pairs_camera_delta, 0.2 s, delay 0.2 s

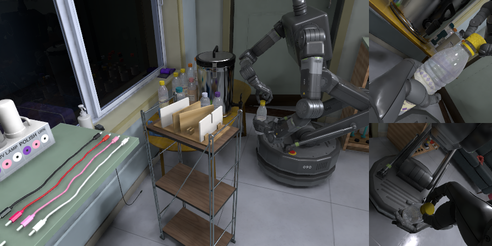R 479 -132 1605, 6 86 51, 99 0 -12, 24, tips 16 28 124, 23 67 125, 6 67 125, -10 43 56, -22 42 51. L 502 -36 1702, 36 -47 80, 93 16 -33, 33, tips 18 -20 125, 24 -78 128, 3 -57 120, -14 -61 120, -28 -92 108. Base. Camera 1278, -6 -86 -51

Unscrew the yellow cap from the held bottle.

R: position x=+0 y=+0 z=-1 rotation rx=+0.0 ry=+0.1 rz=+0.2 grip=-15 thumb thumb_x=+1 thumb_y=+16 thumb_z=-5 index index_x=-1 index_y=-10 index_z=-3 middle middle_x=+0 middle_y=-8 middle_z=-3 ring ring_x=+0 ring_y=+0 ring_z=+0 little little_x=+1 little_y=+0 little_z=+1 | L: position x=+3 y=+1 z=-2 rotation rx=+0.3 ry=+5.9 rz=+2.8 grip=-15 thumb thumb_x=+0 thumb_y=-8 thumb_z=-1 index index_x=+0 index_y=+3 index_z=+0 middle middle_x=+0 middle_y=+1 middle_z=+0 ring ring_x=+0 ring_y=+3 ring_z=-1 little little_x=+1 little_y=+1 little_z=+0 | base forward=+0 left=+0 turn_left=+0.0
